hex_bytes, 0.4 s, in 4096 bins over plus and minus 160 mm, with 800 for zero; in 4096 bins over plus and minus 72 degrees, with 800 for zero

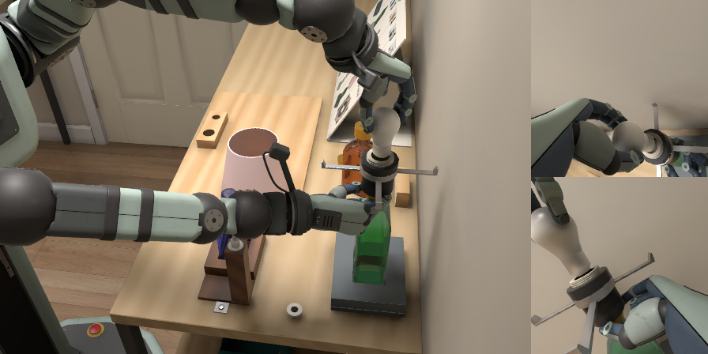R 135 557 624, 66 21 73, 74 1 -67, 14, tips 13 21 104, 13 58 105, 6 38 52, -8 37 47. L 139 429 628, -1 100 0, -85 -1 -53, 38, tips 13 -14 104, 20 -65 105, 5 -64 105, -8 -36 47. Base. Camera 1545, -3 64 77, 100 5 0

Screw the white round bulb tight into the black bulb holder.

800800800800800800FEE8008008008008008008008008008008008007F97FC87C7EA7F67FEB53800800800800800800800800800800800800800800800
